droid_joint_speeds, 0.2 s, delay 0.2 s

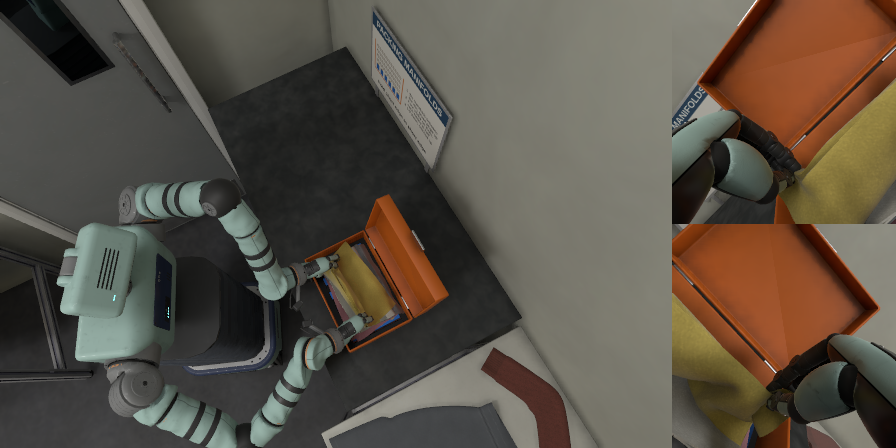R joints 54 43 -35 100 48 -61 49, 634 -117 114, 41 18 -90, 82 36 45, 0, tips 12 37 104, 18 46 106, 4 45 106. L joints 132 19 -129 102 -144 87 -62, 562 48 117, 41 18 -89, -81 -36 -45, 0, tips 8 -40 101, 17 -44 104, 3 -53 104. Torso joints 225. Base. Camera 627 -246 1319, -3 33 -94, 99 -10 -7

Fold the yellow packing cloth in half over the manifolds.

[-0.02, 0.00, 0.00, 0.01, -0.02, 0.01, 0.00, 1.00, 0.000, 0.000, 0.000, 0.000, 0.000, 0.000, 0.000, 0.000, 0.000, -0.01, -0.02, 0.00, -0.03, 0.00, 0.00, 0.00, 1.00, 0.000, 0.000, 0.000, 0.000, 0.000, 0.000, 0.000, 0.000, 0.000, 0.000, 0.000, 0.000, 0.00]
